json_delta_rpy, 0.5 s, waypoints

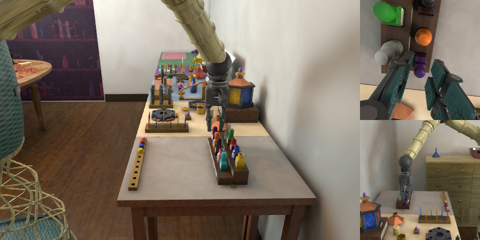R 842 -102 93, 0 0 -100, -89 46 -1, 29. Camera 431 -911 494, 29 87 -39, 95 -32 0

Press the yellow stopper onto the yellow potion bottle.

{"arm": {"position": {"x": -4.6, "y": 0.1, "z": 26.9}, "rotation": {"roll": 0.0, "pitch": 0.1, "yaw": 0.5}}}
